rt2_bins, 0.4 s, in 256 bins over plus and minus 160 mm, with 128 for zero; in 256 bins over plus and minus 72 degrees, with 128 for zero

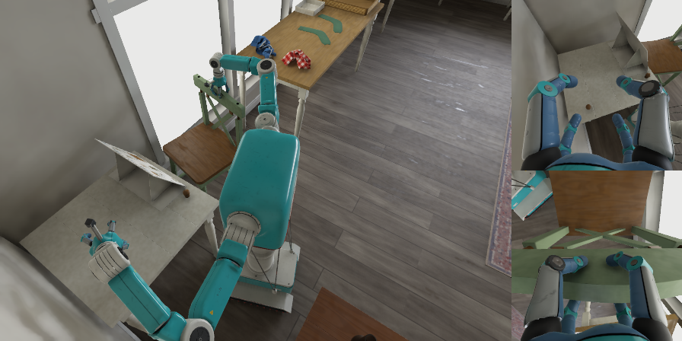R 398 -640 267, 1 -2 -100, 21 -98 2, 36, tips 0 -26 122, 27 0 122, 0 23 122, -23 0 122. L 415 406 487, 63 -45 -63, -10 -85 51, 76, tips 0 45 123, 44 0 123, 0 -44 123, -44 0 123. Base. Camera -113 668 1302, 14 -61 -78, -97 -23 1

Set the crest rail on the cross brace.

0 128 128 115 128 128 128 213 128 128 129 128 128 128 127 128 128 128 128 128 128 128 128 128 128 128 103 128 128 128 128 128 128 128 128 128 128 128 128 128 128 128
